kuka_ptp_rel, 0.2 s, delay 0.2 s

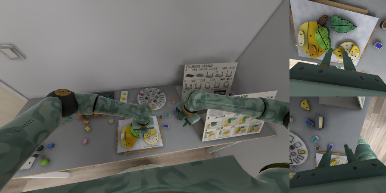R joints 53 61 -77 125 92 -100 -15, 329 -258 147, 0 -1 -100, -94 -34 0, 42. L joints 76 3 -114 91 93 -80 -63, 331 -33 80, -1 1 -100, -3 -100 -1, 34. Torso joints 436. Base. Head -8 50. Camera 113 -12 668, 64 -9 -77, -14 -99 0

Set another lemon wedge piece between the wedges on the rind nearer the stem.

R: PTP_REL {A1 -0.02, A2 0.02, A3 0.01, A4 -0.02, A5 -0.01, A6 0.04, A7 -0.06}
L: PTP_REL {A1 -1.20, A2 -1.06, A3 0.11, A4 -2.53, A5 0.11, A6 0.35, A7 -2.38}
L: GRIP(20.7)
